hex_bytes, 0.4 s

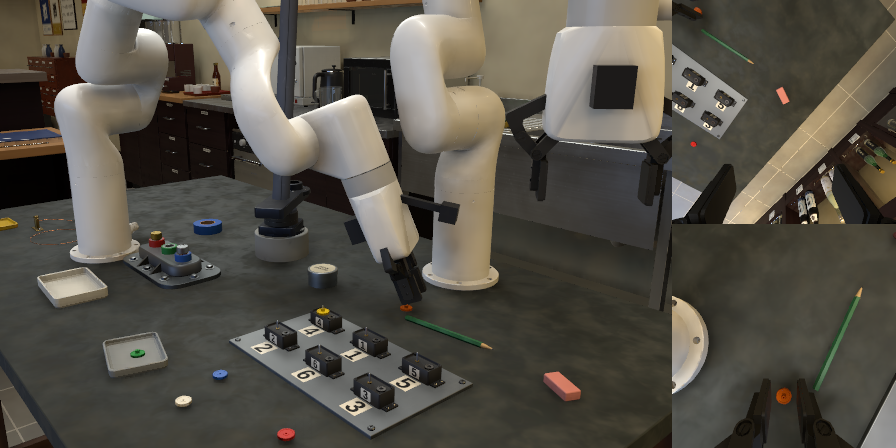R 105 347 883, 36 93 -11, -30 0 -95, 26. L 248 143 608, 0 100 0, 98 0 -21, 89. Camera 390, 0 28 96, 100 1 0

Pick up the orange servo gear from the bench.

7DE7FD85D800800800DA97FF7FF800800800800000
